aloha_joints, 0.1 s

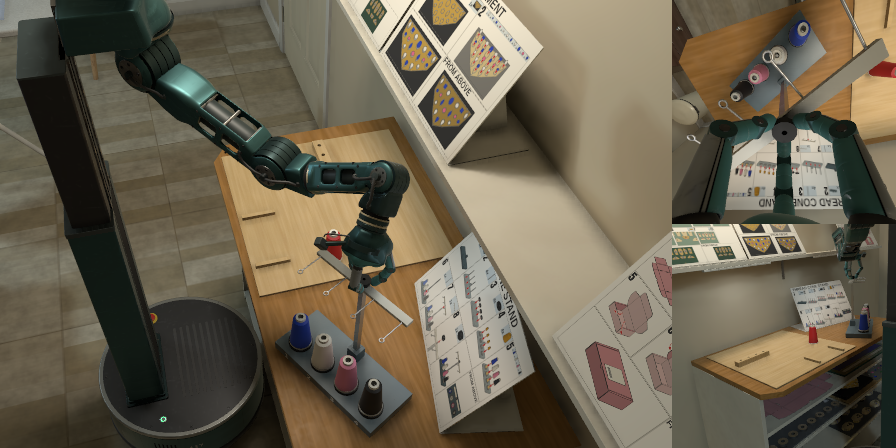R joints 46 61 55 -42 -108 -109, 426 -459 322, 1 0 -100, 68 73 1, 24, tips 0 -20 152, 18 10 152, -18 10 152. Torso joints 770. Base. Camera 90 -1262 1440, 21 64 -74, 96 -28 4
[0.805, 1.068, 0.959, -0.733, -1.883, -1.909, 0.16, 0.000, -0.020, 0.152, 0.018, 0.010, 0.152, -0.018, 0.010, 0.152, 0.770, 0.000, 0.000, 0.000]

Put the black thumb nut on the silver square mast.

[0.802, 1.111, 0.862, -0.754, -1.926, -1.780, 0.16, 0.000, -0.021, 0.152, 0.019, 0.010, 0.152, -0.019, 0.010, 0.152, 0.770, 0.000, 0.000, 0.000]
